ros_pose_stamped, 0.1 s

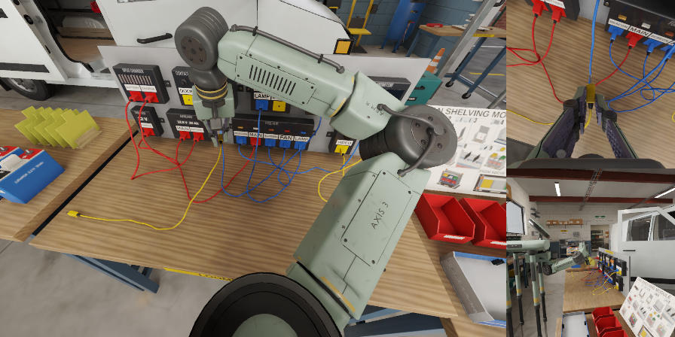R 639 164 223, 25 8 -96, 31 -95 0, 13. Base. Head 8 46. Camera 235 12 530, 69 10 -72, 15 -99 0
pose: {position: {x: 0.6388, y: 0.1635, z: 0.2226}, orientation: {x: -0.979, y: -0.156, z: -0.131, w: 0.022}}
gripper: {position: 0.0130}
base: {forward: 0.0000, left: 0.0000, turn_left: 0.000}
head: {pan: 0.146, tilt: 0.802}

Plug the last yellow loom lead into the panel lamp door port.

pose: {position: {x: 0.6582, y: 0.1068, z: 0.2336}, orientation: {x: -0.986, y: -0.105, z: -0.132, w: 0.015}}
gripper: {position: 0.0000}
